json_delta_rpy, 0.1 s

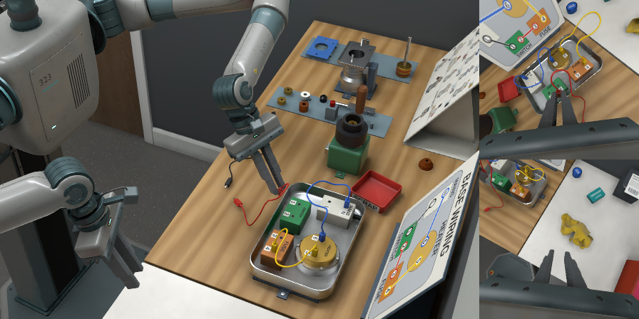R 525 -323 212, 28 13 -95, 39 -92 -1, 27. L 635 92 128, 46 -3 -89, -44 -87 -20, 11. Base. Camera 1068 -911 1245, -34 64 -69, 89 46 0

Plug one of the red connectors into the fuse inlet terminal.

{"right": {"position": {"x": -0.3, "y": -0.8, "z": -0.1}}, "left": {"position": {"x": 5.8, "y": -15.7, "z": -4.7}, "rotation": {"roll": -3.3, "pitch": -2.6, "yaw": 2.3}, "grip": 0.00}}
